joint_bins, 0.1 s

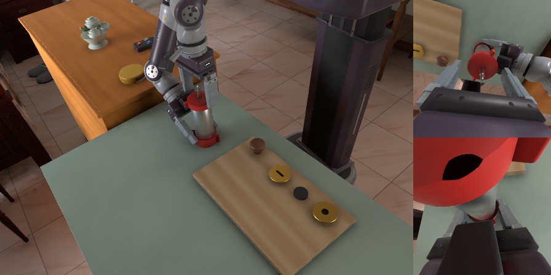R joints -12 101 0 48 -115 -58 38, 486 77 805, -19 75 -64, 97 23 -1, 67. L joints -14 41 31 78 0 30 -155, 482 84 951, 0 0 -100, 18 -98 0, 90. Torso joints 833. Base. Camera 739 698 1452, -27 -65 -71, -87 48 -11

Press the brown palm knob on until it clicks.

128 128 128 128 128 128 128 156 126 116 133 141 128 122 140 214 128 128 128 128
